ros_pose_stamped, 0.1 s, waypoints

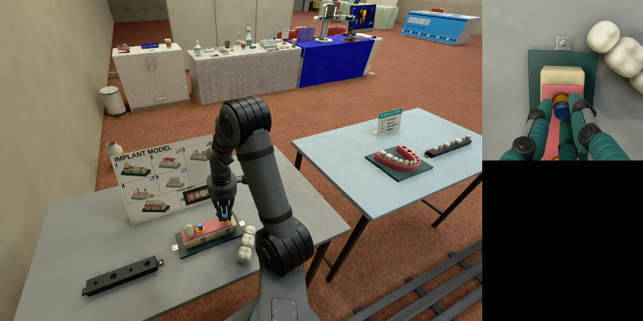R 489 -103 97, -1 0 -100, -82 -58 1, 23. Base. Camera 12 123 813, 65 -41 -64, -53 -85 0
pose: {position: {x: 0.4886, y: -0.1029, z: 0.0969}, orientation: {x: 0.888, y: -0.460, z: -0.004, w: 0.003}}
gripper: {position: 0.0229}
base: {forward: 0.0000, left: 0.0000, turn_left: 0.000}

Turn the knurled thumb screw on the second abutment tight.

pose: {position: {x: 0.4898, y: -0.1021, z: 0.0968}, orientation: {x: 0.927, y: -0.375, z: -0.004, w: 0.000}}
